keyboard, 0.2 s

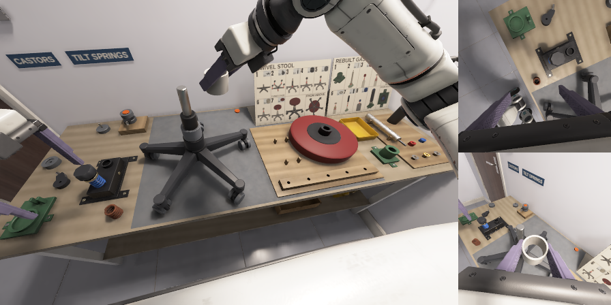R -37 180 394, -55 69 47, 65 0 76, 58. L -411 323 173, 0 100 0, 11 0 99, 128. Base. Head -12 50. Camera 561, 0 77 64, 100 0 0

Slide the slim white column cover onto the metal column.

R> a49 r13 w6 q1 x10
